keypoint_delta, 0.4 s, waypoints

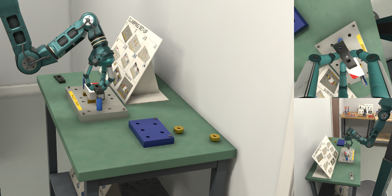R -154 675 1733, -5 100 -3, -77 -2 64, 28, tips 0 -18 149, 26 15 153, -16 9 149. Base. Camera 787, 1 38 92, 100 -3 0

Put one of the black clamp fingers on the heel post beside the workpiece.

R499503500489500510513501490t500502499i479488490m509498496 B500500500
